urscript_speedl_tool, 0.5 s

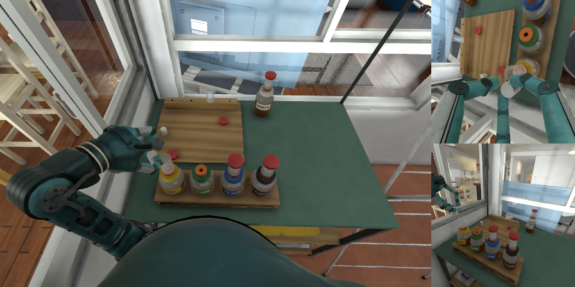R -158 437 281, 28 82 50, -40 57 -72, 22, tips 0 -16 151, 18 10 152, -19 11 152. Base. Head -8 55. Camera 729, 0 82 57, 100 0 0

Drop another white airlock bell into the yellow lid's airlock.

speedl(in_tool([0.010, -0.031, 0.049, -0.02, -0.01, 0.00]), a=5)
rq_move(242)
set_thumb([0.000, 0.000, 0.000])
set_index([0.000, 0.000, 0.000])
set_middle([0.000, 0.000, 0.000])
set_base([0.000, 0.000, 0.000])
set_head([0.00, 0.00])
